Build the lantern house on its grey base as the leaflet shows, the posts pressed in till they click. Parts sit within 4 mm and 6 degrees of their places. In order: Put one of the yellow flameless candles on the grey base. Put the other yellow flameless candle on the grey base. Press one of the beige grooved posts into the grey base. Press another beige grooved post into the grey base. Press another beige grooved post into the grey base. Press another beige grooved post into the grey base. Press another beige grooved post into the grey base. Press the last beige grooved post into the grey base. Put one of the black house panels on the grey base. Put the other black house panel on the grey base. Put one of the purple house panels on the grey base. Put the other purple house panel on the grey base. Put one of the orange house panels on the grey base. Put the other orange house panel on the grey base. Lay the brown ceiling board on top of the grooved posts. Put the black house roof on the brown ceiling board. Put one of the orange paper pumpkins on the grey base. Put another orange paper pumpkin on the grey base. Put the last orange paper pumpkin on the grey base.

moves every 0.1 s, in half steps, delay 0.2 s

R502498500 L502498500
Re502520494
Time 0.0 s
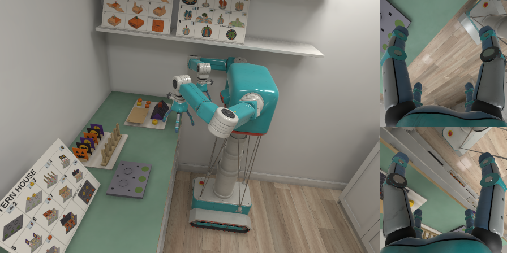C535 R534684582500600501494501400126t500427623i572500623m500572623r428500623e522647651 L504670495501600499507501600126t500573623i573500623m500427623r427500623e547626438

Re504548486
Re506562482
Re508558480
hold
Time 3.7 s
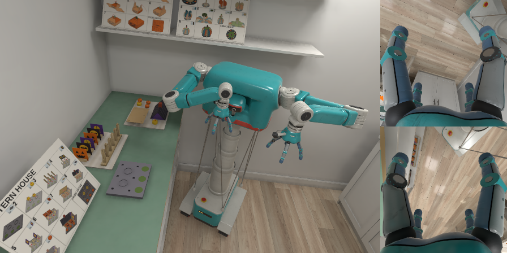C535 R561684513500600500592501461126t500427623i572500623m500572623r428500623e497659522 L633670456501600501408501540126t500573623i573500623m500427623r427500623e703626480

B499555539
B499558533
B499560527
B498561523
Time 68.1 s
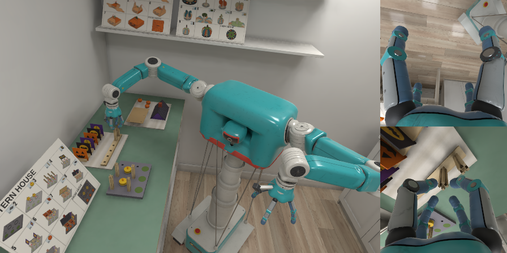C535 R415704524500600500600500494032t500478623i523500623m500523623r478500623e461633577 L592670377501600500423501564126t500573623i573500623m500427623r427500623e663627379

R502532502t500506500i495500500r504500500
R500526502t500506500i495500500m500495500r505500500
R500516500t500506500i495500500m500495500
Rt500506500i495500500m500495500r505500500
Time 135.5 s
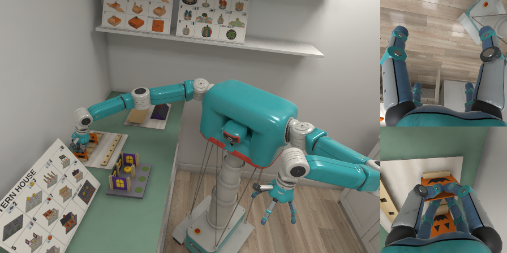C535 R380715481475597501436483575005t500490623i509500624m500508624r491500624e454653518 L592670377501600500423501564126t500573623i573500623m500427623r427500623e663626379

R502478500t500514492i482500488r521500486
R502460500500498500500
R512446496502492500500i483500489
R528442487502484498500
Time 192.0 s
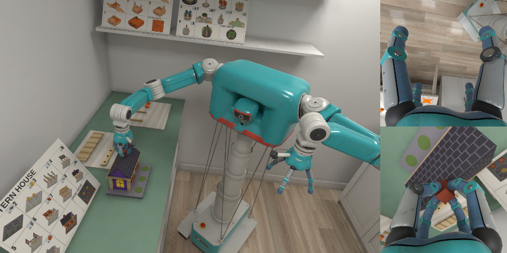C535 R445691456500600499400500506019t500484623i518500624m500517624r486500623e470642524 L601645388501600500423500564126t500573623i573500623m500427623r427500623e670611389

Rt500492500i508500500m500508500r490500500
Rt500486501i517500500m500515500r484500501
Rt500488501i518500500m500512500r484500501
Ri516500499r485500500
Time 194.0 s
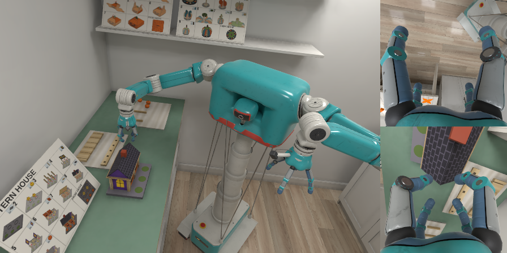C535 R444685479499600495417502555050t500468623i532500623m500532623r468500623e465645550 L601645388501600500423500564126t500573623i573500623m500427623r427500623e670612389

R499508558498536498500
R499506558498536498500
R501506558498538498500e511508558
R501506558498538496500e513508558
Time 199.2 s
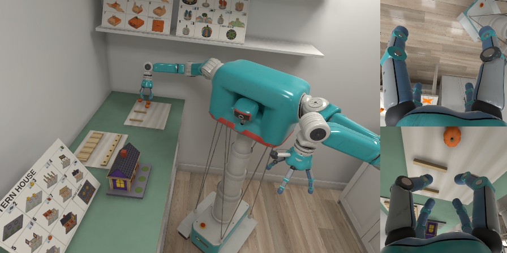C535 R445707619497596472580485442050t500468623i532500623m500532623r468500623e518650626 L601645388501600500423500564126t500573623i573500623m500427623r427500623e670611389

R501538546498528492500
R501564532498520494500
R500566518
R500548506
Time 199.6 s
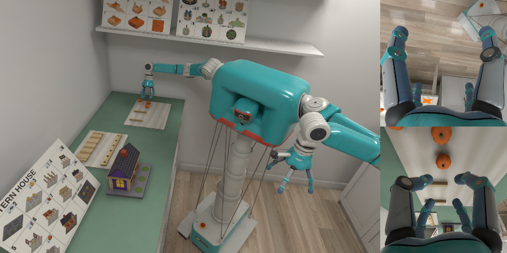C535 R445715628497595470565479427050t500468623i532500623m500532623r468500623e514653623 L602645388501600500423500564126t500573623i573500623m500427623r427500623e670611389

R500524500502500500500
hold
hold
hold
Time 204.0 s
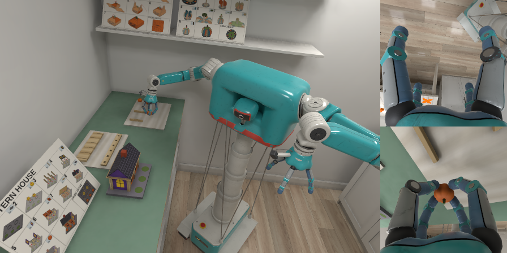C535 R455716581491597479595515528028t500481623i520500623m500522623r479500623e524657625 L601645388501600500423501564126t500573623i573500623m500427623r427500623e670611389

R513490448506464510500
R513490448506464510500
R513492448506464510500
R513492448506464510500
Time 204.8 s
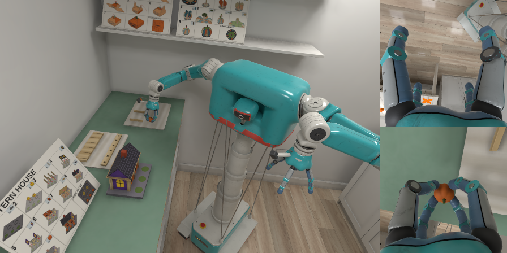C535 R460713558488598482563522574028t500481623i520500623m500522623r479500623e513654622 L601645388501600500423500564126t500573623i573500623m500427623r427500623e670611389

R511492448506464510500
R511492452506466508500
R507492470504478504500
hold
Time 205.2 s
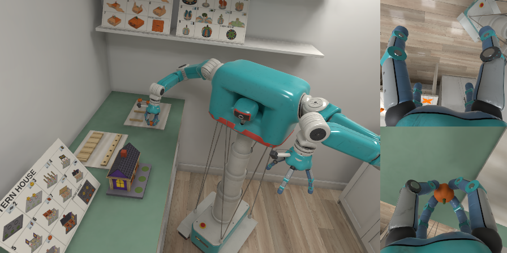C535 R463711546485598484539521590028t500481623i520500623m500522623r479500623e504654617 L601645388501600500423500564126t500573623i573500623m500427623r427500623e670611389

hold
hold
hold
R503496478504486504500
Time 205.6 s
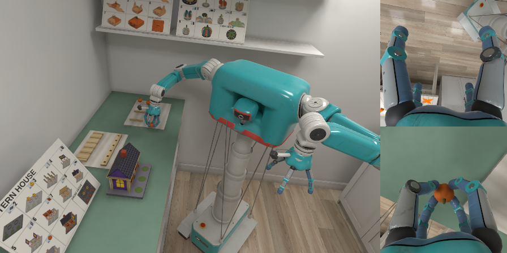C535 R463711544485598484533520592028t500481623i520500623m500522623r479500623e503653617 L601645388501600500423501564126t500573623i573500623m500427623r427500623e670611389

R507494456508470506500
R509490446508464508500
R509490446508462508500
R509490448508462508500
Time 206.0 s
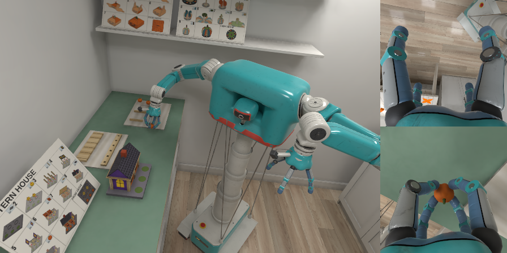C535 R464710538485598486519517597028t500481623i520500623m500522623r479500623e497653612 L601645388501600500423500564126t500573623i573500623m500427623r427500623e670611389

R507490448508464508500
R505490448508464508500e465514453
R505492448508464506500
R505492448508464506500i488501495m501488495r510501496
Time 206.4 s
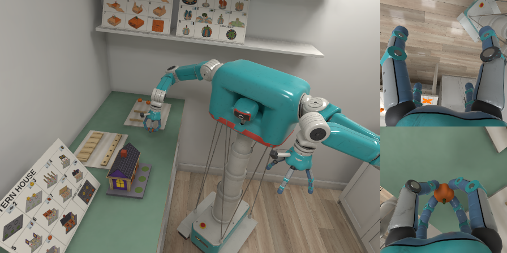C535 R465709526482598487491511599028t500481623i520500623m500522623r479500623e488655603 L601645388501600500423501564126t500573623i573500623m500427623r427500623e670611389

R505490448508464506500i488501495m501488495r510501496
R503490448510464506500i488501495m501488495r510501496
R503490448510464506500i488501495m501488495r510501496
R503492448508464506500i488501495m501488495r510501496
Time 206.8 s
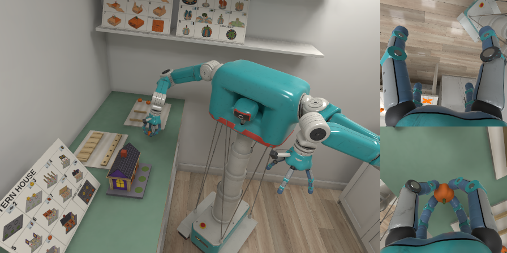C535 R466707515482598489464504593028t500481623i520500623m500522623r479500623e481656591 L601645388501600500423501564126t500573623i573500623m500427623r427500623e670612389

R503492448508462506500i488501495m501488495r510501496
R503490448510462506500i488501495m501488495r510501496
R503490448510464506500i488501495m501488495r510501496
R503490448510464506500i488501495m501488495r510501496
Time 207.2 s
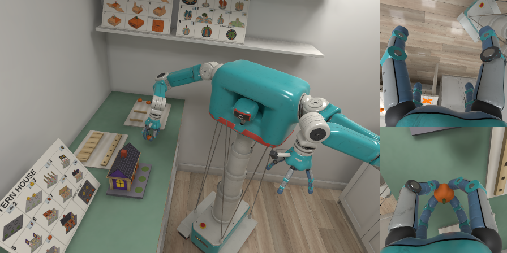C535 R467706503480598491440495580028t500481623i520500623m500522623r478500623e475657579 L601645388501600500423501564126t500573623i573500623m500427623r427500623e670612389

R503490448510464506500i488501495m501488495
R501490450510464506500i488501495m502488495
R501490448510464504500i488501495m502488495
R503492448510464504500i488501495m502488495e493502442
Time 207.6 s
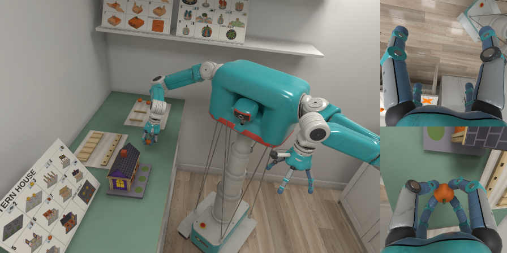C535 R467704492478597493421487560028t500481623i520500623m500522623r478500623e472657566 L601645388501600500423501564126t500573623i573500623m500427623r427500623e670612389

R503492450510464504500i488501495m502488495
R503490450510464504500i488501495m502488495r510501497
R503488448510464506500i488501495m502488495r510501497
R503490448512464506500i488501495m502488495r510501496
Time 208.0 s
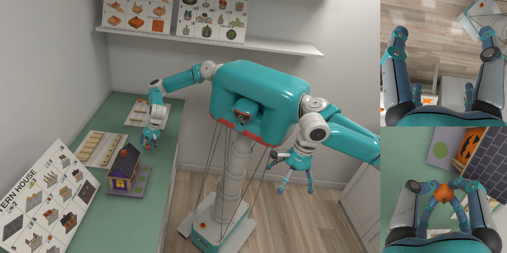C535 R467703481477597494409480536028t500481623i520500623m500522623r478500623e470656554 L601645388501600500423501564126t500573623i573500623m500427623r427500623e670612389

R503492448512464504500i489501495m502488495r510501496
R503492448510464502500i489501495m502488495r510501496
R503490448510464504500i488501495m502488495r510501496
R503490450512464504500i488501495m502488495r510501496
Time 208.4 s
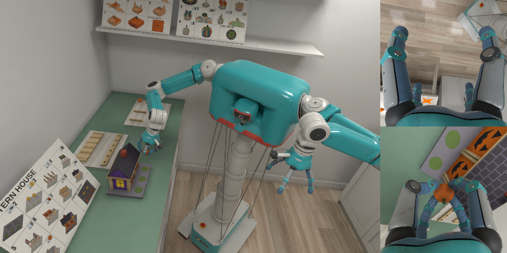C535 R467702469475597497403476508028t500481623i520500623m500522623r478500623e469653541 L601645388501600500423500564126t500573623i573500623m500427623r427500623e670612389

R503490450512464504500i488501495m502488495r510501496
R503490448512464504500i488501495m502488495r510501496
R503490448512464504500i488501495m502488495r510501496
R503490448512464502500i488501495m502488495r510501496e517488446
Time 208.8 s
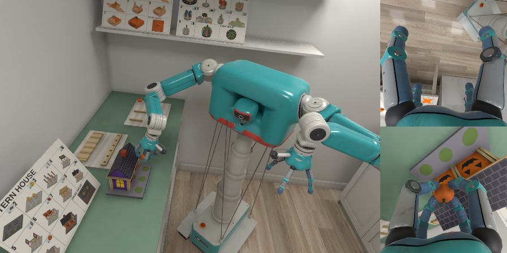C535 R467700458473596498406474480028t500481623i520500623m500522623r478500623e471649529 L601645388501600500423501564126t500573623i573500623m500427623r427500623e670612389

R503492448512464502500i488501495m502488495r510501496
R503496448512464502500i488501495m502488495r510501496
R503506452512464502500i488501495m502488495r510501496
R503538456510468502500i488501495m502488495r510501496
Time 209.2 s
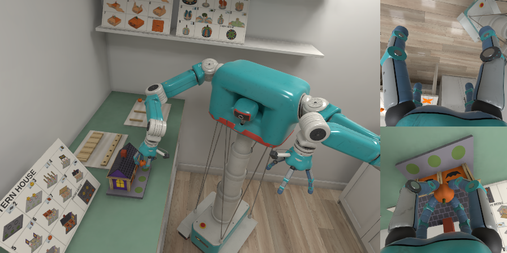C535 R468699447472596500415476453028t500481623i520500623m500522623r478500623e475646517 L601645388501600500423501564126t500573623i573500623m500427623r427500623e670612389

R501572464508476502500i488501495m502488495r510501496
R502592480504484502500t500508496i488501494m502487494r511501495
R502592492t500509496i486501494m502485494r513501495
R502574500500498500500t500510496i484501493m502484493r514501494
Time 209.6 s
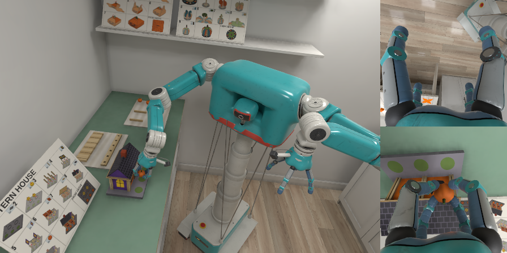C535 R468710438471596502427479434028t500481623i520500623m500522623r478500623e482649508 L601645388501600500423501564126t500573623i573500623m500427623r427500623e670612389

R500550502t500511495i484501492m502483492r515501493
R500524502t500509496i486501494m502486494r513501495
Rt500507497i489501495m502488495r510501496
R502496502i489501495m502488495r510501496
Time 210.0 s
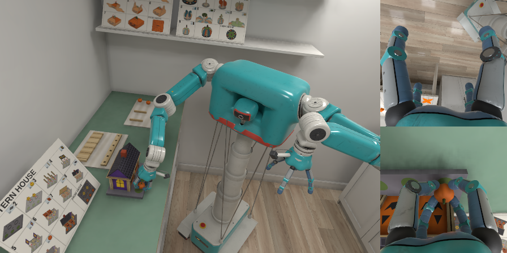C535 R468725437471596502429480433027t500482623i519500623m500522623r479500623e486654506 L601645388501600500423500564126t500573623i573500623m500427623r427500623e670612389

Ri489501495m502488495r510501496
R500498502i489501495m502488495r510501496
R490500498i489501495m502488495r510501496
R482502494i489501495m502488495r510501496
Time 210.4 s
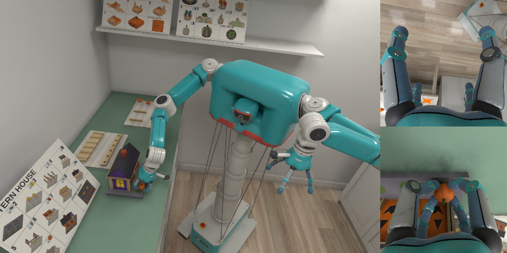C535 R468725437471596501429479433028t500481623i520500623m500522623r478500623e486654506 L601645388501600500423500564126t500573623i573500623m500427623r427500623e670612389

R486506496i488501495m502488495r510501496
R496510500i488501495m502488495r510501496
Ri488501495m502488495r510501496
Ri489501495m502488495r510501496
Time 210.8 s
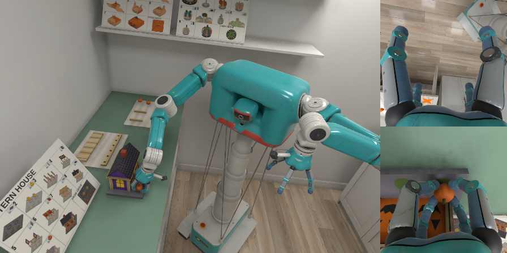C535 R465727436471596501429479433028t500481623i520500623m500522623r478500623e488654505 L601645388501600500423500564126t500573623i573500623m500427623r427500623e670612389

Ri488501495m502488495r510501496
Ri488501495m502488495r510501496
Ri488501495m502488495r510501496
Ri488501495m502488495r510501496
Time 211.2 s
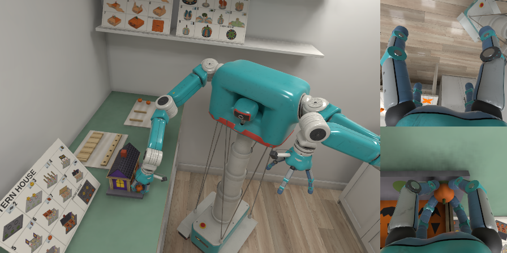C535 R465727437471596501429479433028t500481623i520500623m500522623r478500623e488654505 L601645388501600500423500564126t500573623i573500623m500427623r427500623e670612389

Ri488501495m502488495r510501496
R502496502502500500500i488501495m502488495r510501496
Ri488501495m502488495r510501496
Ri488501495m502488495r510501496
Ri488501495m502488495r510501496
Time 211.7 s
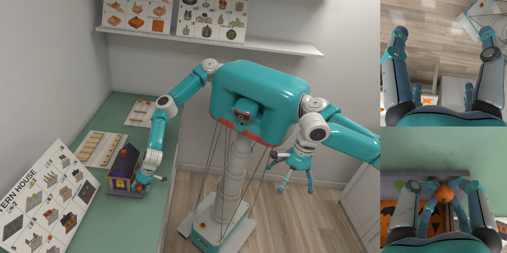C535 R465727437471596502429480433028t500481623i520500623m500522623r478500623e488654504 L601645388501600500423500564126t500573623i573500623m500427623r427500623e670612389

Ri488501495m502488495r510501496
R502498500i488501495m502488495r510501496
R504498498i488501495m502488495r510501496
Ri488501495m502488495r510501496
Ri488501495m502488495r510501496
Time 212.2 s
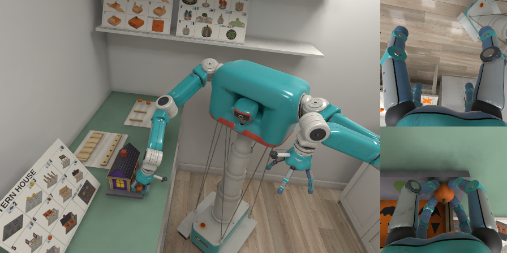C535 R465727436471596502429480433028t500481623i520500623m500522623r478500623e488654504 L601645388501600500423500564126t500573623i573500623m500427623r427500623e670612389

Ri488501495m502488495r510501496
Ri488501495m502488495r510501496
Ri488501495m502488495r510501496
Rt500504499i494501498m501494498r505501499
Rt500499500i499500500m500499500r501500500
Rt500499500i501500500m500501500r499500500
Rt500497500i503500500m500503500r497500500
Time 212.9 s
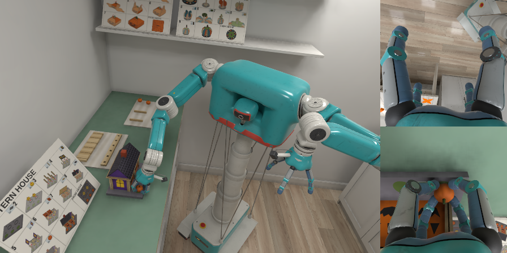C535 R466727436471596502429480433029t500481623i520500623m500523623r478500623e488654504 L601645388501600500423500564126t500573623i573500623m500427623r427500623e670612389

Rt500497499i504500499m500504499r496500499
Rt500491500i508500500m500508500r492500500
Rt500489500i509500500r493500500
Rm500504500
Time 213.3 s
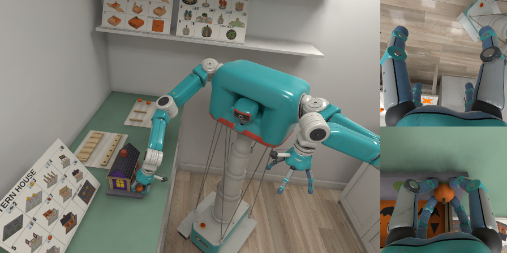C535 R466727436471596502429480433035t500478623i523500623m500526623r475500623e488654504 L601645388501600500423500564126t500573623i573500623m500427623r427500623e670612389

Rt500493500i506500500
Rt500495500i505500500
R504490502
R510476500t500498501i504500501e494500508
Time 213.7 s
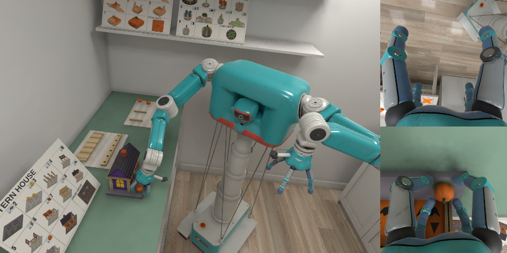C535 R466727436471596502429480433050t500468623i530500623m500531623r469500623e488654504 L601645388501600500423500564126t500573623i573500623m500427623r427500623e670612389

R514462500t500502500i497500500m500496500r504500499
R516452500t500507499i489500498m500490498r510500497
R512450500t500502500i498500500m500498500r502500500
R506458502i502500501m500504501r496500501
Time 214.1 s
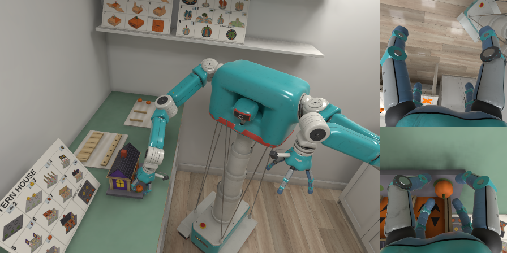C535 R468722436471596502429480433050t500467623i532500623m500530623r470500623e486652505 L601645388501600500423500564126t500573623i573500623m500427623r427500623e670612389

R502472502i505500501m500506501
R500484500
hold
hold
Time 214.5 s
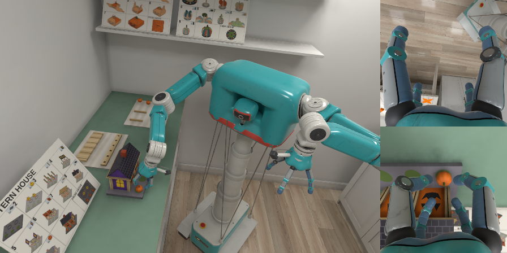C535 R469715436471596502429480433049t500468623i531500623m500530623r469500623e484650506 L601645388501600500423500564126t500573623i573500623m500427623r427500623e670612389

hold
Re504512504
Re512528506
Re518536508
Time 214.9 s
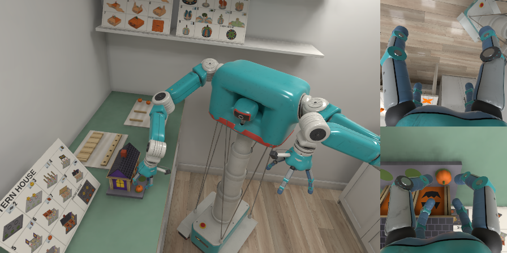C535 R469715436471596502429480433050t500468623i532500623m500531623r468500623e484651506 L601645388501600500423500564126t500573623i573500623m500427623r427500623e670612389

Re522536505
Re526536503
R500498502e528536501
Re528534501
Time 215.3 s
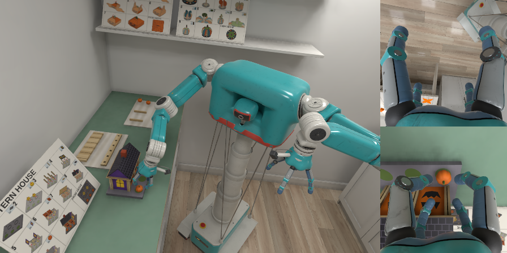C535 R469715436471596502429480433050t500468623i532500623m500531623r468500623e489658507 L601645388501600500423500564126t500573623i573500623m500427623r427500623e670612389

R500498502e528530499
Re522520499
R502498502
hold
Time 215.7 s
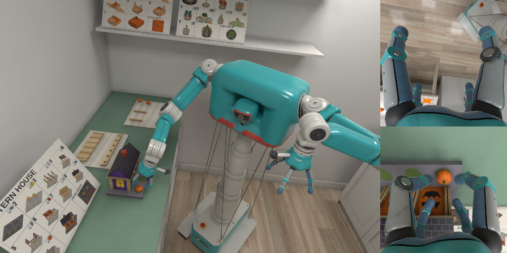C535 R469715436471596502429480433050t500468623i532500623m500531623r468500623e494664507 L601645388501600500423500564126t500573623i573500623m500427623r427500623e670612389

hold
R502474502
R502448502e476478505
R500422502e458456505
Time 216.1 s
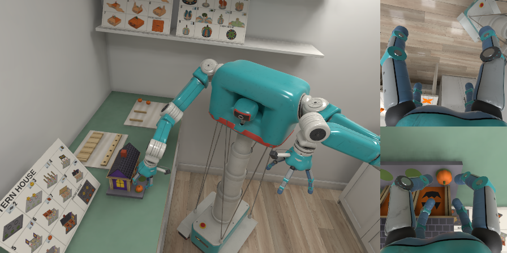C535 R469713436471596502429480433050t500468623i532500623m500531623r468500623e494664507 L601645388501600500423500564126t500573623i573500623m500427623r427500623e670612389

R498404508e448440509
R493398524498504500500e440436519
R487406544498508498500e437438536
R480430571500514498500e435446558
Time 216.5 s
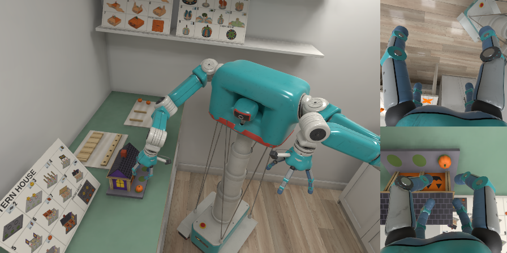C535 R468695438470596502428479434050t500468623i532500623m500531623r468500623e483653509 L601645388501600500423500564126t500573623i573500623m500427623r427500623e670611389

R474456589500518498500e436452578
R470484599500520496500e442460591
R468504603498520496500e450462597
R466514603498520496500e464478599
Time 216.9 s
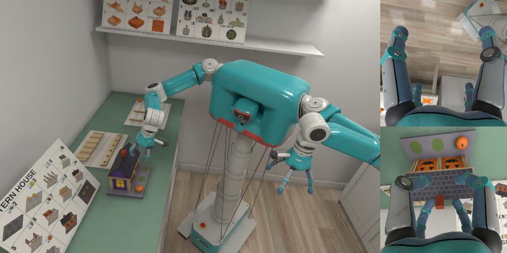C535 R463685455472596504420480443050t500468623i532500623m500531623r468500623e470642525 L601645388501600501423500564126t500573623i573500623m500427623r427500623e670612389

R466516603500520496500
R468514603500520496500
R468514603500520498500
R466514603500520498500
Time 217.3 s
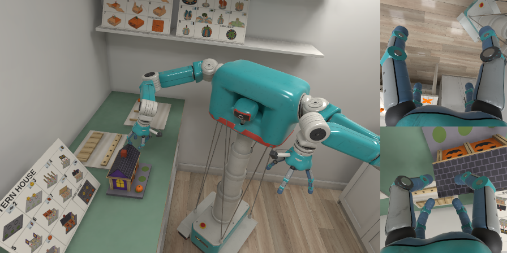C535 R456689477476597507412481455050t500468623i532500623m500531623r468500623e464639546 L601645388501600500423500564126t500573623i573500623m500427623r427500623e670612389

R468514601500520498500
R468514601500520498500
R468514603500520498500
R468514603500520500500
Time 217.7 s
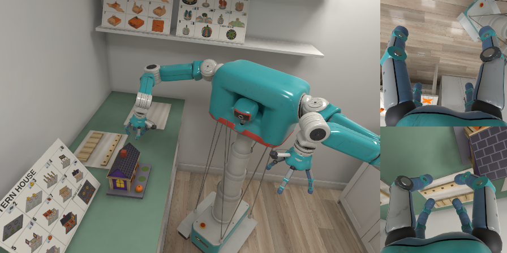C535 R449692499478597511406483469050t500468623i532500623m500531623r468500623e464636566 L601645388501600501423500564126t500573623i573500623m500427623r427500623e670612389

R468514603500520500500e520474580
R470514603500520498500e524472575
R473514605500520498500e526462569
R477514605500520500500
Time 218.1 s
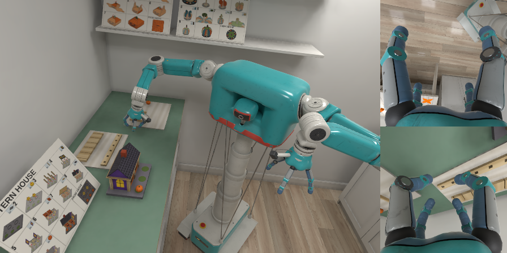C535 R442696521481597513403483484050t500468623i532500623m500531623r468500623e468629583 L601645388501600501423500564126t500573623i573500623m500427623r427500623e670612389

R483516604500520500500
R487514604502520500500
R489514604502520500500
R493514606500520500500
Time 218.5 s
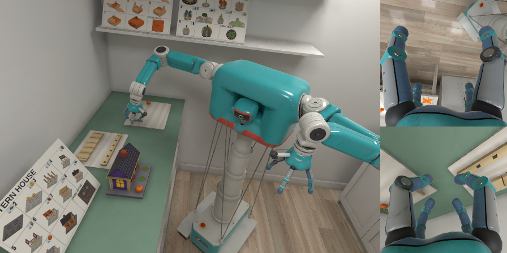C535 R437700544484597516401484498050t500468623i532500623m500531623r468500623e474618596 L601645388501600500423500564126t500573623i573500623m500427623r427500623e670612389

R499514608500520500500
R503514608502520500500
R505516604502520500500
R507516606502520500500
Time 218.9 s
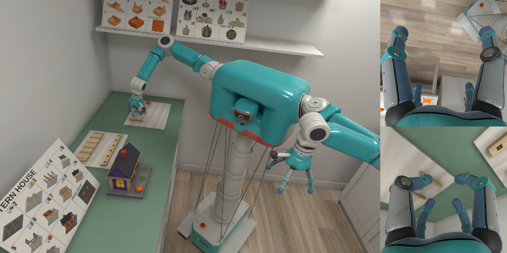C535 R437703567486597519402483513050t500468623i532500623m500531623r468500623e479604600 L601645388501600500423500564126t500573623i573500623m500427623r427500623e670612389

R511514606502520500500
R511514606502520500500
R511514606502518502500
R511514606502518502500
